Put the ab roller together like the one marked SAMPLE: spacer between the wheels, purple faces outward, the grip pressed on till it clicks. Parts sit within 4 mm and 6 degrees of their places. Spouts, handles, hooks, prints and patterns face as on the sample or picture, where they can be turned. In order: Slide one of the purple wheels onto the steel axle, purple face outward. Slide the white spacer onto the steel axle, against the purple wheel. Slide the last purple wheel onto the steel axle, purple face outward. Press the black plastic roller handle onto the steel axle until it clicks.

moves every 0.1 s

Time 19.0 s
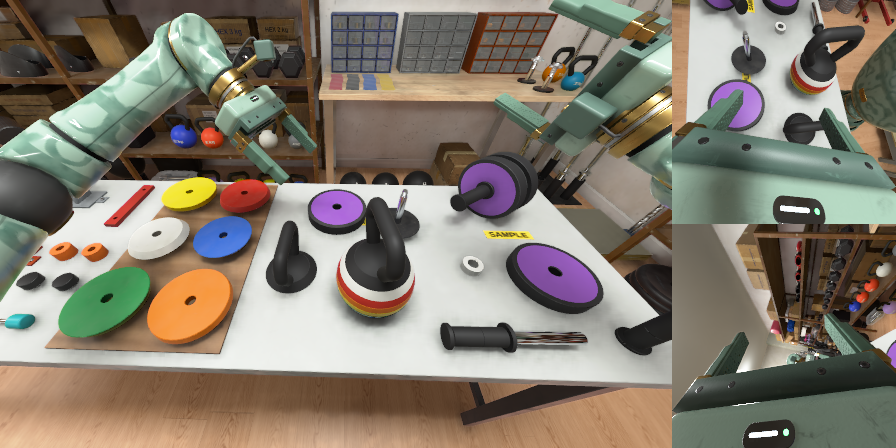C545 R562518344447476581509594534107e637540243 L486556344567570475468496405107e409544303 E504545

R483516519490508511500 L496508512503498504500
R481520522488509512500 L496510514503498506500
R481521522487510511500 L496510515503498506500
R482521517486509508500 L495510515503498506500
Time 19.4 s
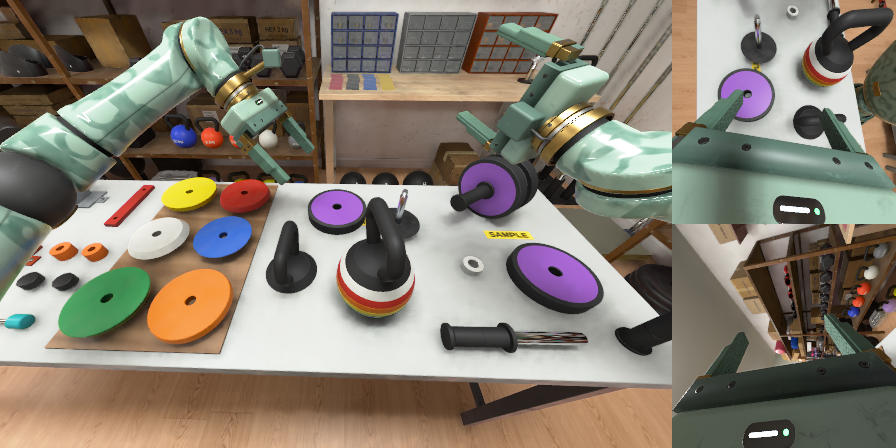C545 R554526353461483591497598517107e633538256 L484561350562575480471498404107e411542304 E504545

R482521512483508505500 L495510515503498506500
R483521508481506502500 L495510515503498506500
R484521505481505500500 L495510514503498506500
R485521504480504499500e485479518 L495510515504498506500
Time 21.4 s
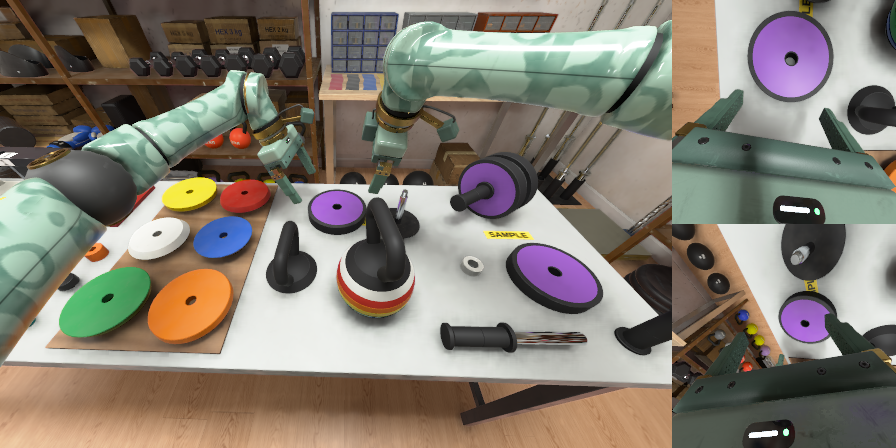C545 R522570360493593535486534407107e584516294 L483588369541591495479504402107e426544308 E504545

R489529502481504499500 L502506501
R493535503482504499500 L501503500
R497539504484504499500
R499533503488504499500
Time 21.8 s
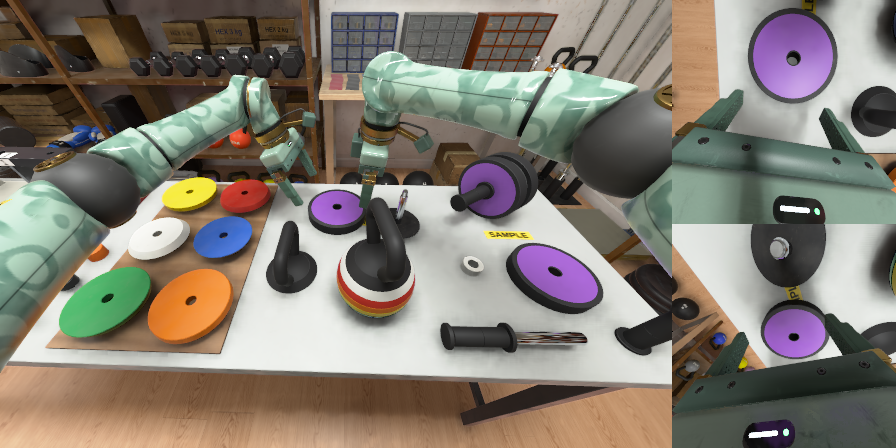C545 R519585362495599511481510402107e570525300 L484589370541591496479505402107e427545308 E504545

R500522502492502500500
R500510501496501500500
hold
hold
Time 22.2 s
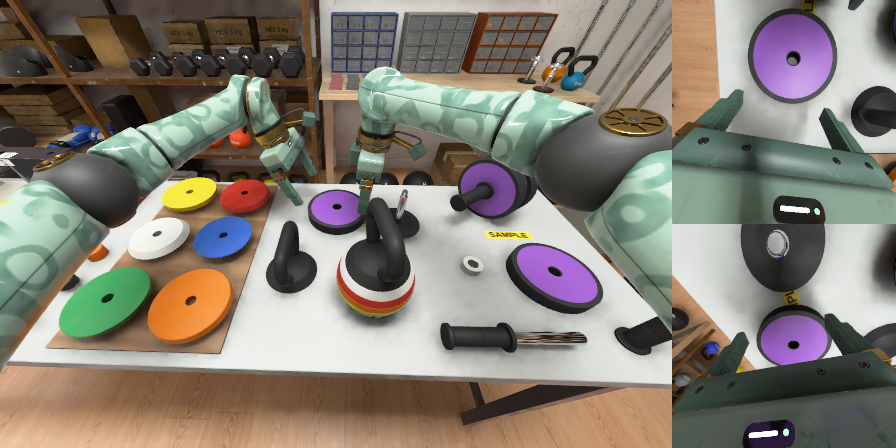C545 R519589362496600505480504402107e565530301 L484589370541591496479505402107e427545308 E504545

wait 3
L500499499
hold
hold
R501503499 L500504498
R502508499e502501500 L501509497
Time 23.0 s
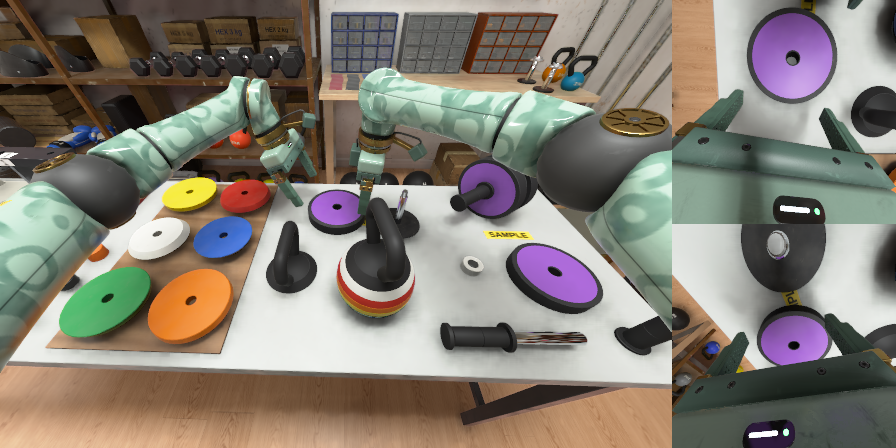C545 R519590362496600506480505402107e565530301 L484590369541591496479505402107e427545308 E504545

R502517498e502505501 L501517497
R502522498 L502522497
R501524498 L502524496
R500521499 L503521497
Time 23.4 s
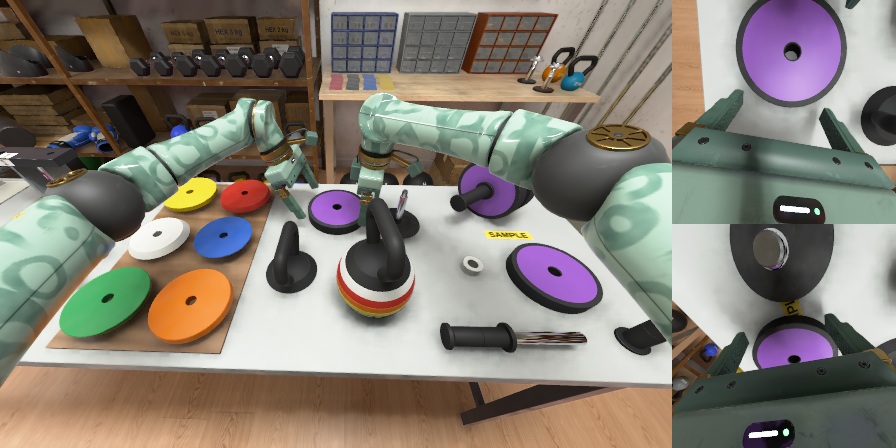C545 R520599362496600506480505402107e566534301 L484599368541591496479505402107e426550308 E504545

R497516500 L504515498
R495510501 L506510498
R494505500 L505506498
R495502500 L504502499
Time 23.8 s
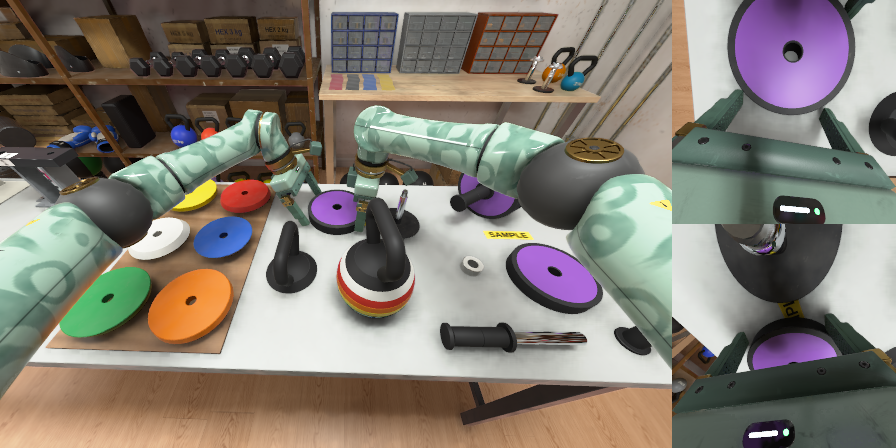C545 R518603362496600506480505402107e564537301 L486604368541591496479505402107e427553307 E504545

hold
L502499499500500500500
L501499498
hold
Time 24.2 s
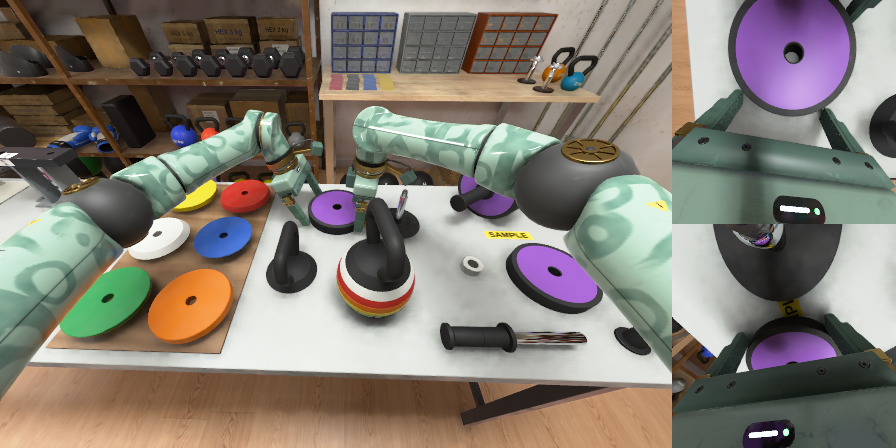C545 R518603362496600505480504402107e563538302 L487604368541591496480505402107e427553308 E504545

hold
hold
R497499501 L503499498
R495499501 L506499498
R494499501 L507499497
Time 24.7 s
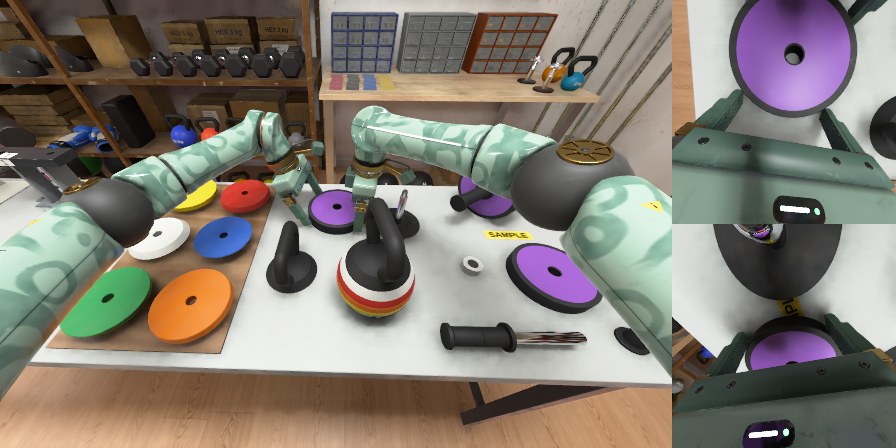C545 R517603362496600505480504402108e562538302 L487604368540592497481505402107e428553308 E504545

R494499501 L507499496
R493499501 L507499495
R492499501 L508499495
hold
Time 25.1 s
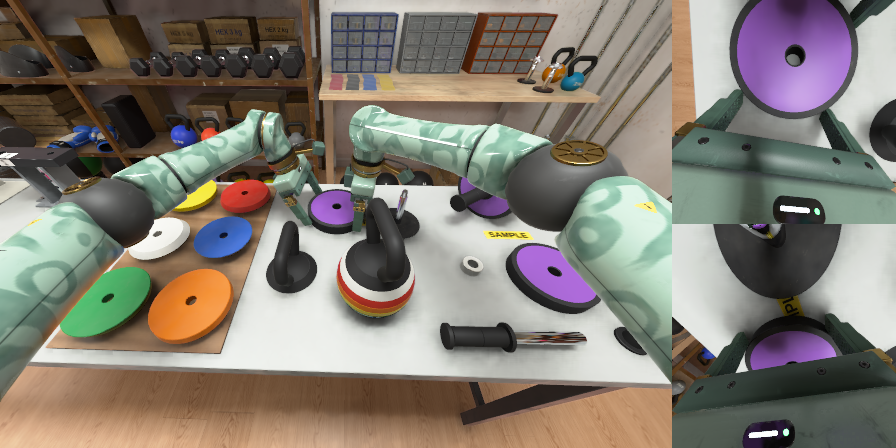C545 R517603362497600505480504402108e561538302 L487604368539592498482505402108e428553308 E504545

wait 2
L509497494
R492497501 L509496494
R491495501 L510494494
R491493500 L510493494
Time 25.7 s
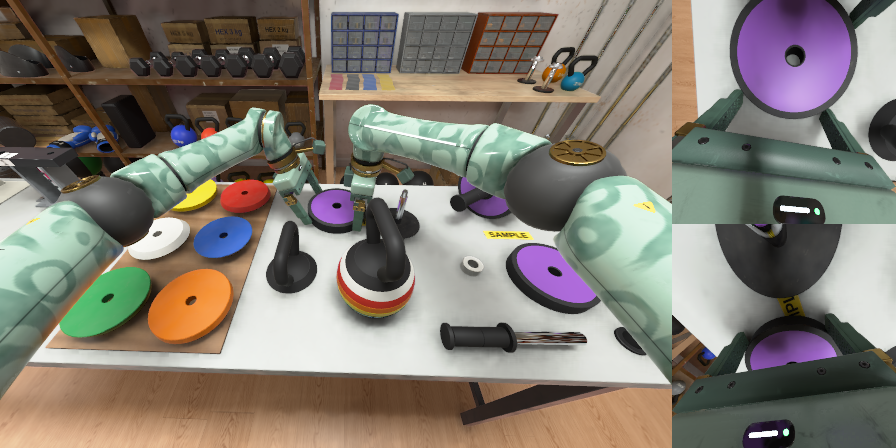C545 R517603363498600505480504402108e560538301 L487603368539592498483505402108e428552308 E504545

R491492500 L510493494
L510495493
R491496500
hold
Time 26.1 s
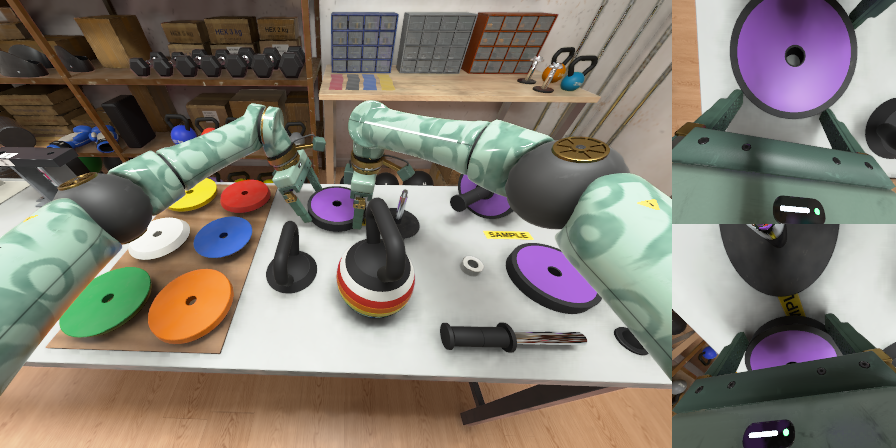C545 R517601363498600505480505402108e560537301 L487601368539592498483505402108e428551308 E504545

hold
hold
R490496500 L509497493
R490493499 L509494493
R489486499 L508488493
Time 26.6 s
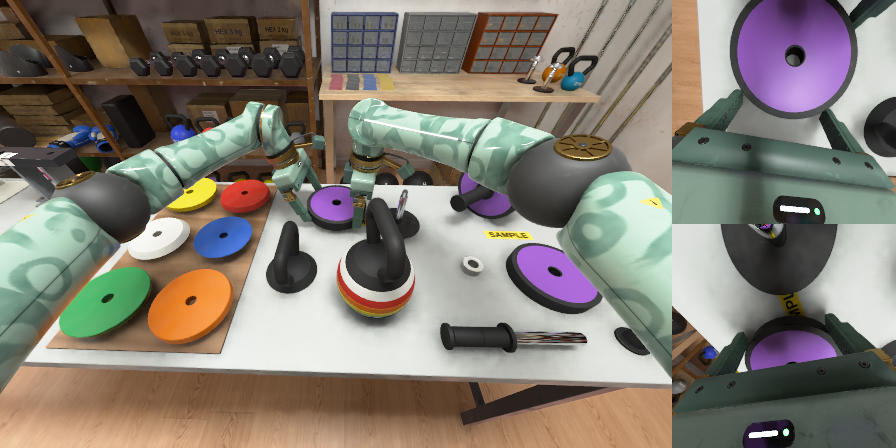C545 R517600362498600505480504402108e560536301 L487600368539592498482505402108e427551308 E504545

R488480498 L507481492
R487476498 L506476492
R487473497 L506474491
R487472497 L505474491
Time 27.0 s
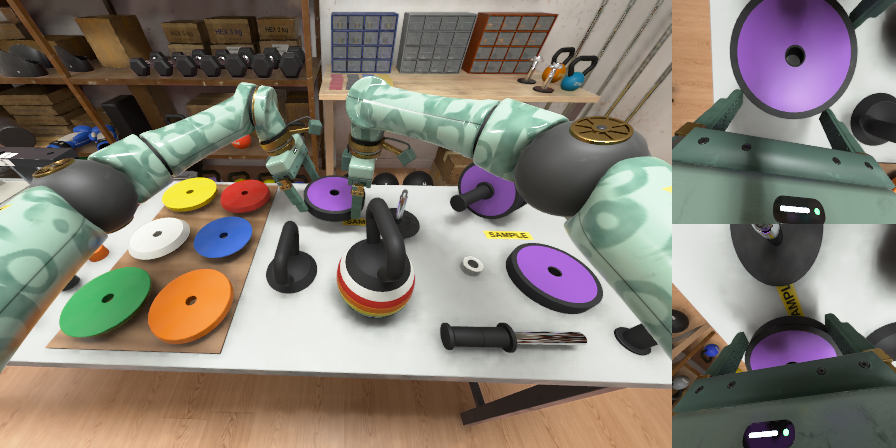C545 R515591362498600505479505402108e560532301 L486591368539592498482506402108e425546308 E504545

R487472497 L505474491
R487473497 L505474492
R487473497 L505474492
R487472497 L505474492
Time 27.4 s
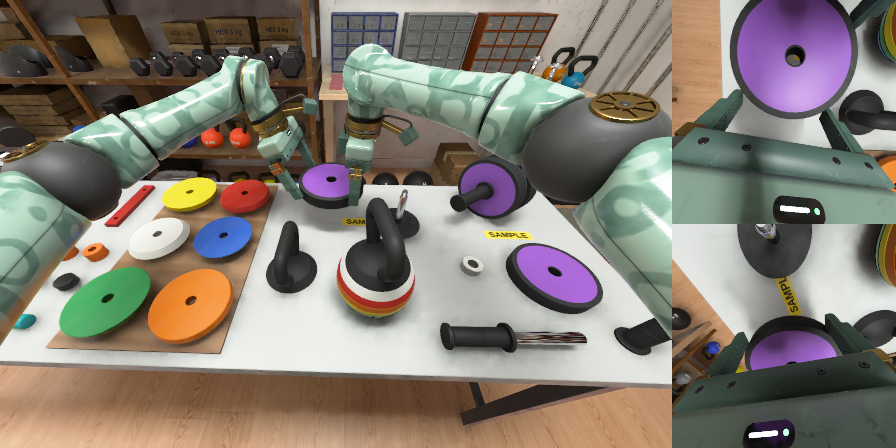C545 R513580361498600505479505402108e559527300 L484581367539592498482506402108e423541308 E504545

R487472497 L505473492
R488473497 L505474492
R488474498 L505475492
R488478498 L505479492
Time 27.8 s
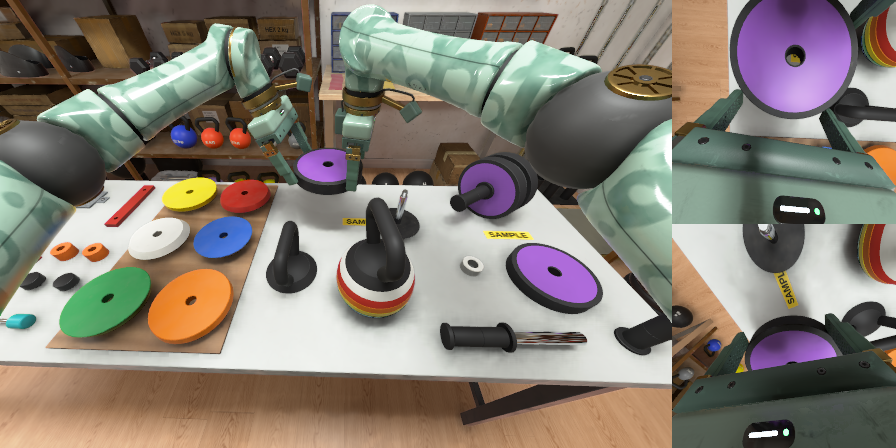C545 R512570360498600505479505402108e556522299 L482571366539592498482506402108e422535307 E504545

R489483498 L506484493
R490490498 L508491493
R491495499 L509496494
hold
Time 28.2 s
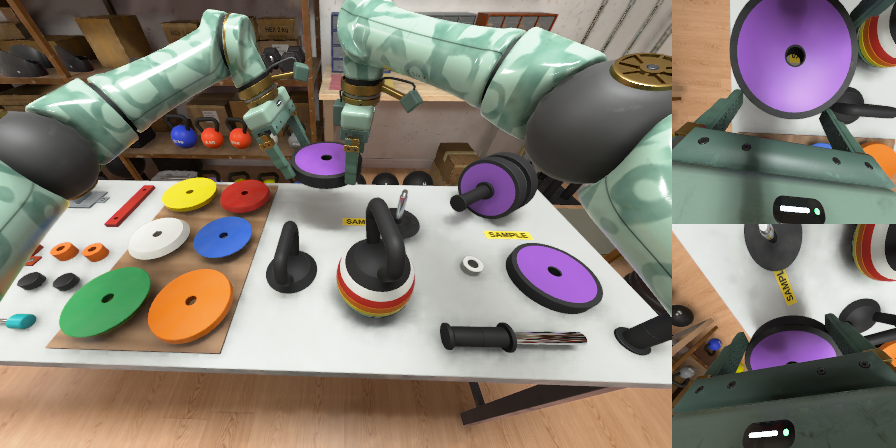C545 R511567360498600505479505402108e555520299 L482568366539592498482506402108e422533307 E504545

hold
hold
B497501500
B489504500
B477507500
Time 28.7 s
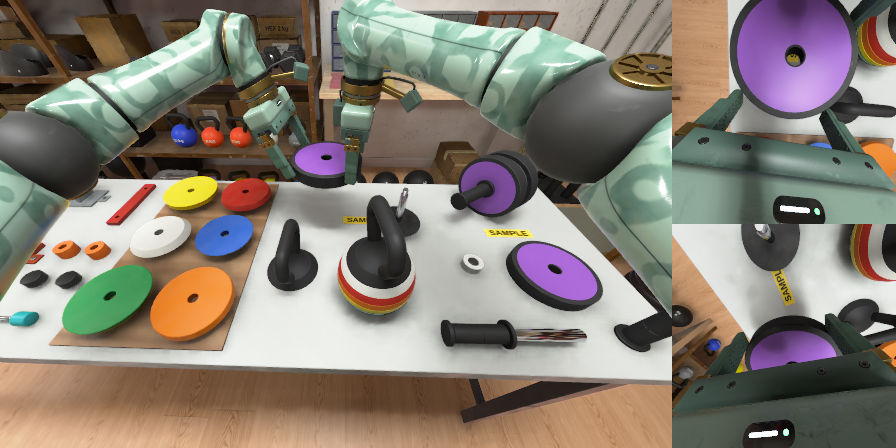C545 R511567360498600505479504402108e555520299 L482568366539592498482505402108e423532307 E504545

B464511499
B453515499
B445517499
B440519499
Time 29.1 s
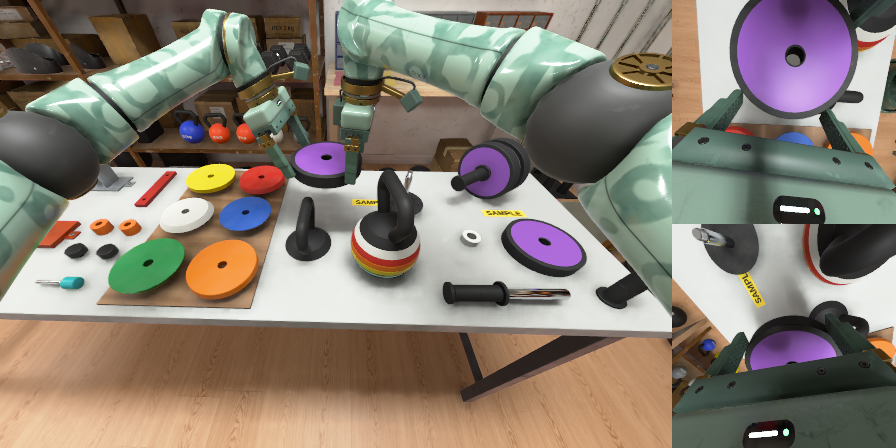C545 R511567360498600505479505402108e556520302 L482568366539592498482505402108e424533310 E504545

B437520499
B437519499
B439518500
B445517500
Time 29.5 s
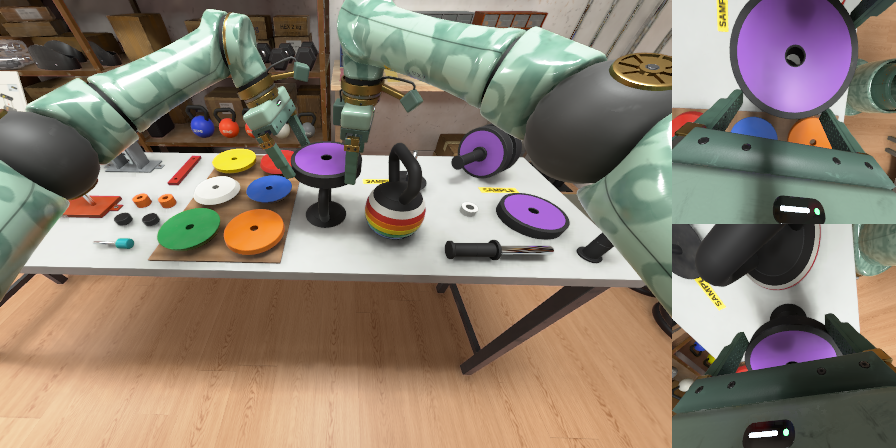C545 R511567360498600505479505402108e556520302 L482567366539592498482506402108e424533310 E504545

B453515499
B463511499
L510500496 B475507500
B488504500
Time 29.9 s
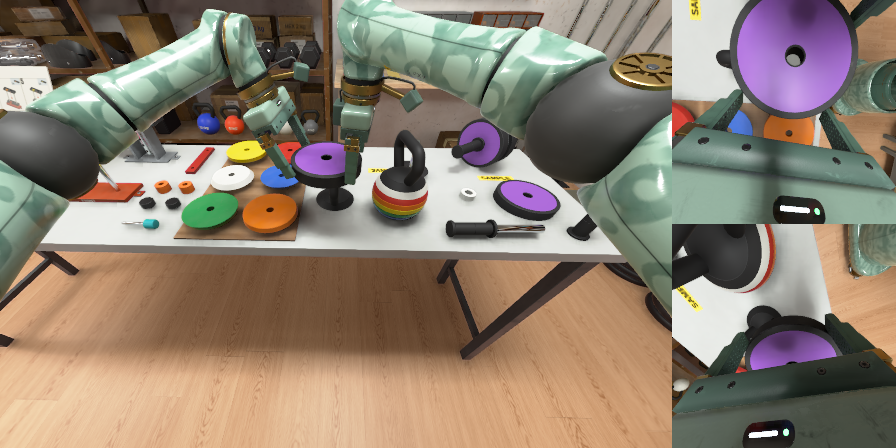C545 R511567360498600505479505402108e555521300 L482567366539592498482506402108e423533308 E504545

hold
hold
hold
hold
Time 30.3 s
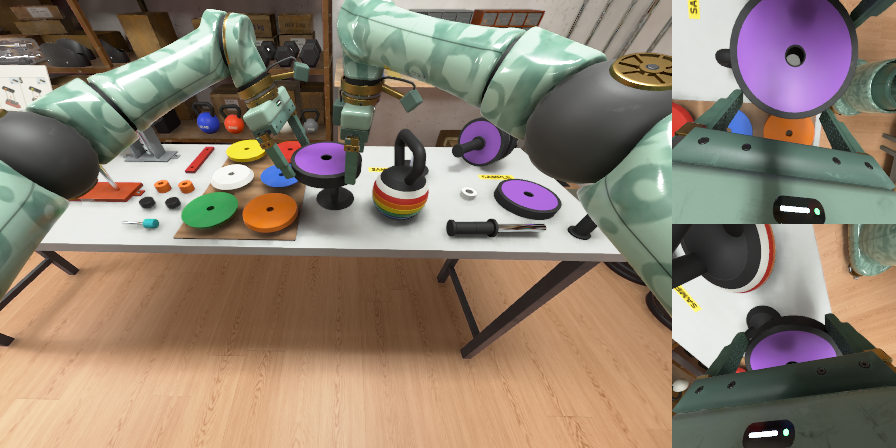C545 R511567360498600505479505402108e555520299 L482567366539592498482505402108e422533307 E504545

hold
hold
hold
hold
hold
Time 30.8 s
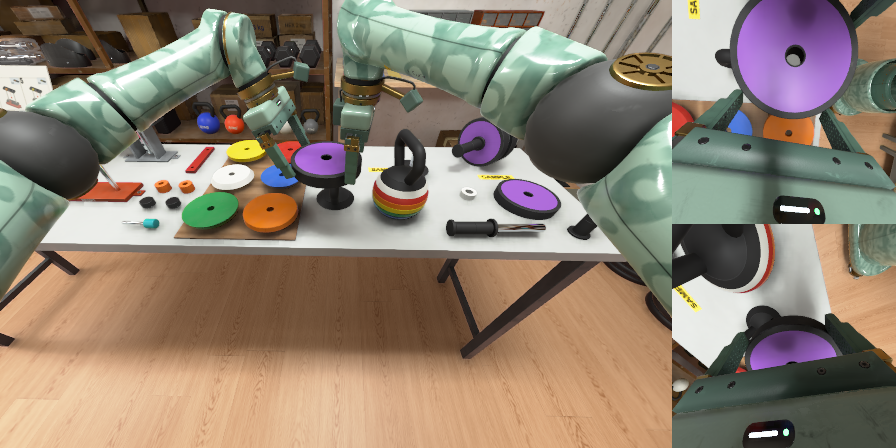C545 R511567360498600505479505402108e555520299 L482567366539592498482506402108e422533307 E504545

R492499496 L509499491
R493500492 L509500486
R493500484 L510501479
R494501477 L510502472
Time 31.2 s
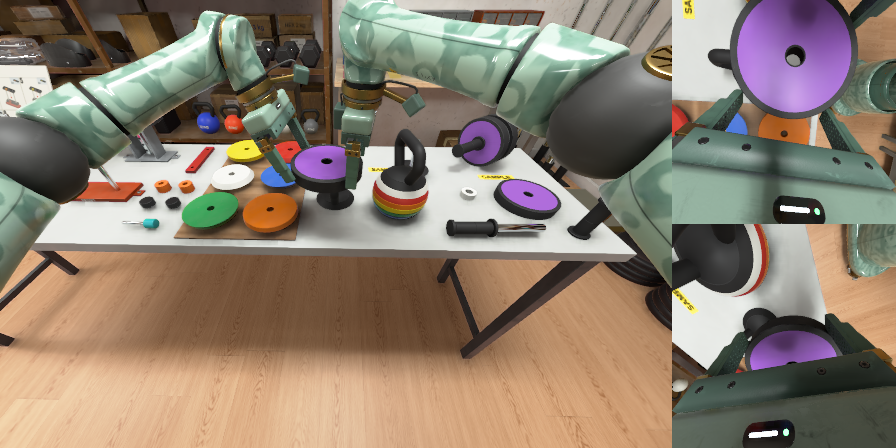C545 R512568355498600505479505402108e559519299 L482568362539592498482506402108e419534306 E504545

R495502472 L510503467
R495503470 L510504465
R495504470 L510504465
R495505471 L510505466
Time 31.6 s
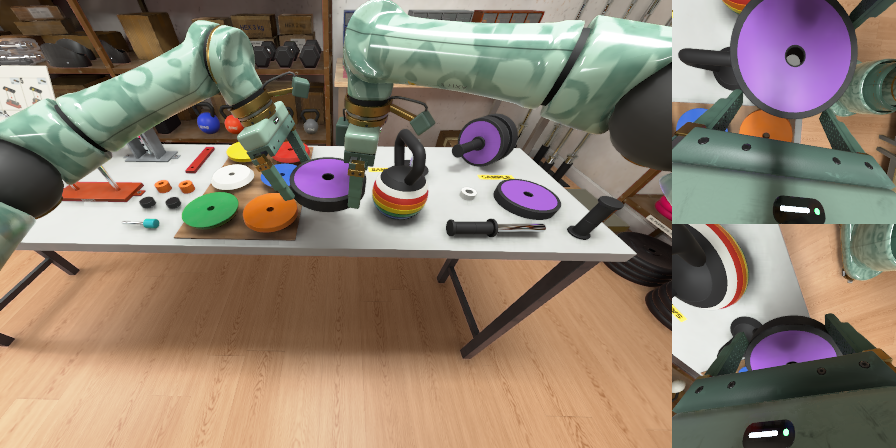C545 R513570344498600506479505402108e571517297 L483570350539592498482506402108e411537303 E504545

R495510477 L510510471
R494515484 L509516478
R494521491 L509523485
R494526496 L509527490
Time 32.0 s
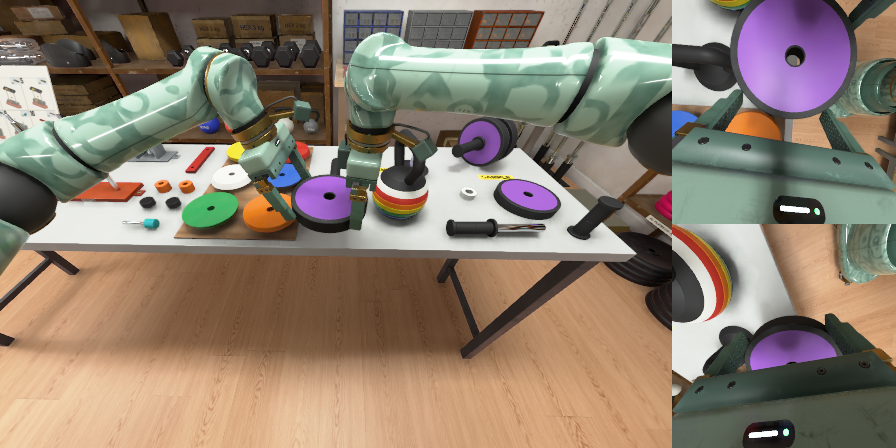C545 R513578338498600505479505402108e576518297 L484577344539592498482506402108e407542302 E504545

R494528499 L509529493
R493528500 L508529494
R493527500 L508529494
R493526500 L508529494
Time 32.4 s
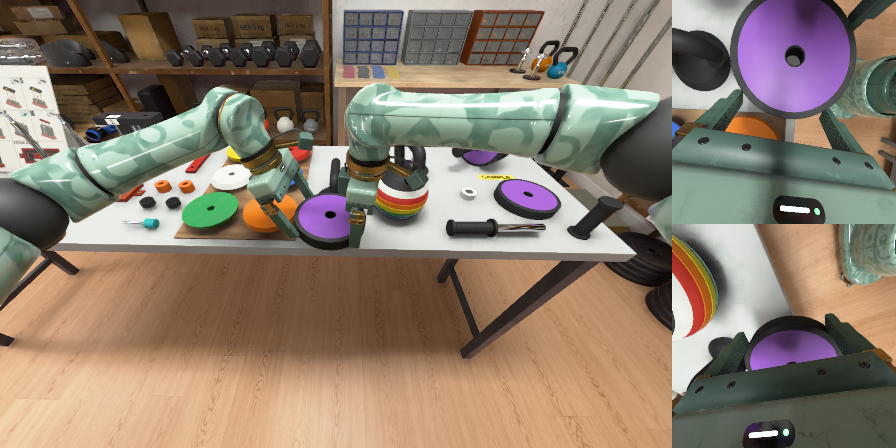C545 R514590338498600505479504402108e577525299 L484589344539592498482505402108e406548301 E504545

R494524502 L509527495
R493522503 L508525497
R493518504 L508521497
R492515503 L508517496
